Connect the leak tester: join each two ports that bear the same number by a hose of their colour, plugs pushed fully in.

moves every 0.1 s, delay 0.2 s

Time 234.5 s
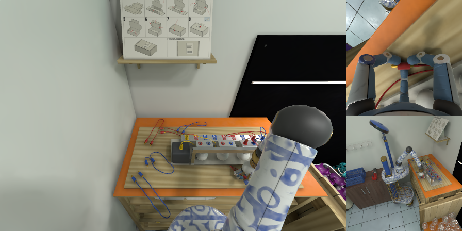C540 R594683341497600501467498594017t500484630i514507630m484509630e568552307 E500540

R500498500
R500496500
R500493500
R500491500
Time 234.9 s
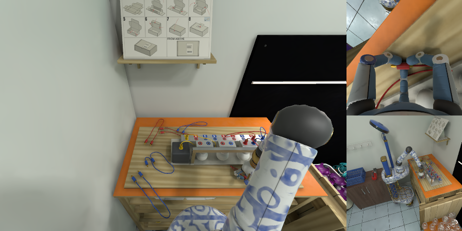C540 R594683341496600501467498594016t500485631i513506630m484508631e568551307 E500540

R500491500i493500497m509496495
R500493500
hold
Ri493500497
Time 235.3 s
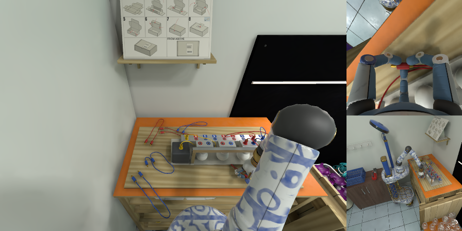C540 R594679341496600501467498594016t500485631i513507630m484508631e566549305 E500540

Rm509497495
hold
R500493499
R501482499i493501497
R501466498500499500500
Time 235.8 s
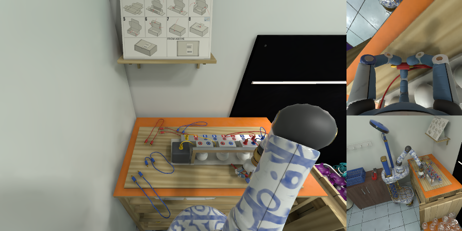C540 R594677341497600501467498594016t500485631i513507630m484509631e566548304 E500540

R502449497
R503451494500497500500t500502499
R506466491499495500500
R508498490499494500500
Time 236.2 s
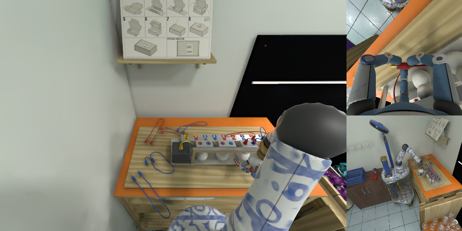C540 R595659340497600501464498593016t500485631i513507630m484509631e559541293 E500540

R508536491500495501500
R507555492500496501500
R505556492500496500500
R503543494500497499500
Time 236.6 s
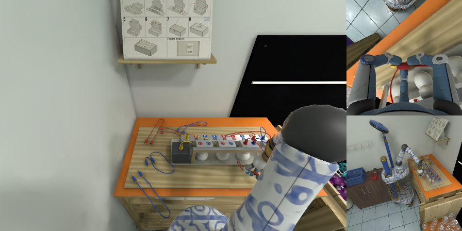C540 R599670335496600500457498590016t500485631i513507630m484509631e565544297 E500540

R501525497t500501499i494499497
R500511499t500501500i497500499m504498498
Rt500500499i499500500m501500500
Rt500499500i501501500m499500500
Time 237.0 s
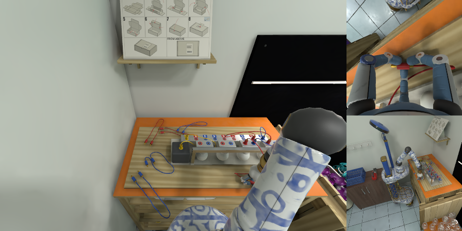C540 R599682334496600500455498589016t500485631i513507630m484509631e571550303 E500540

Rt500498500m499501500
Rt500497500i502502500m499501499
Rt500496500i503502500m498502499
Rt500493501i507505501m494504500
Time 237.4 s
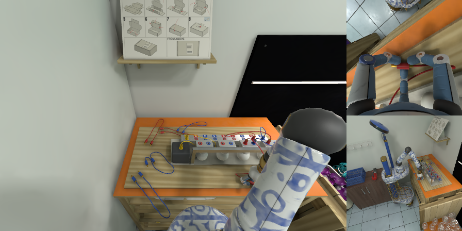C540 R599682334497600500455498589020t500483631i515508630m482510631e571550303 E500540

Rt500493501m496503501
Rt500495501i505503501m498501501
Ri502501501m500500501
R500497500
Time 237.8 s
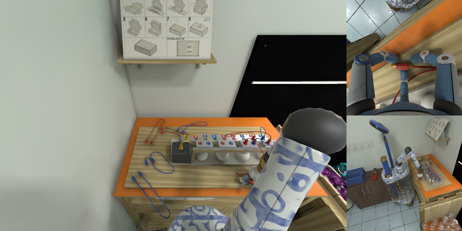C540 R599682334497600500455498589034t500475632i521512631m478513632e571550303 E500540

R500493500
R500486500
R500480500
R499484500
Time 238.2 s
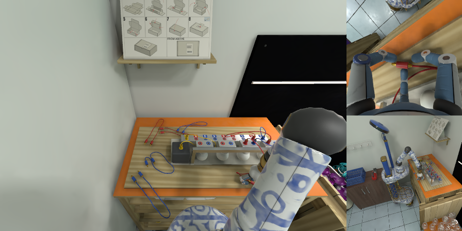C540 R599679334497600500455498589035t500474632i522513632m478513632e570549301 E500540

R500493500
hold
hold
hold
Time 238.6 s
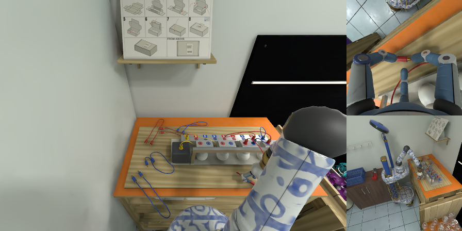C540 R599675334497600500455498589035t500474632i522513632m478513632e568547299 E500540

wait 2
R499503500500499500500t500497500i503502500m497502500
R499506501m498501500
R500505501t500493502i507504503m493504503
R500502500t500491507i510506509m490506509
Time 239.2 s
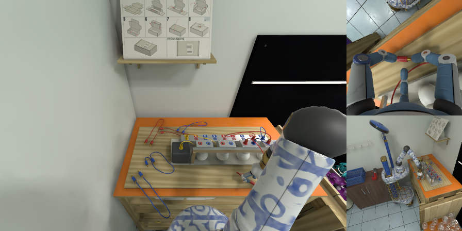C540 R599676334497600500454498589038t500473632i523514632m477514632e568547300 E500540

Rt500485514i514508514m486508514
Rt500485511i513507510m487508510
hold
hold
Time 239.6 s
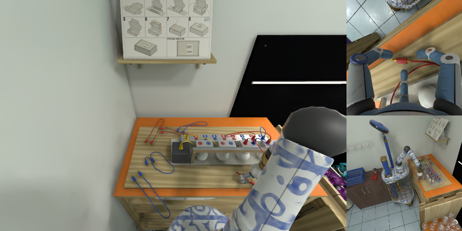C540 R599677334497600500454498589068t500459643i537521644m463521644e569547300 E500540

hold
Rt500499500i501501501
hold
R500499500
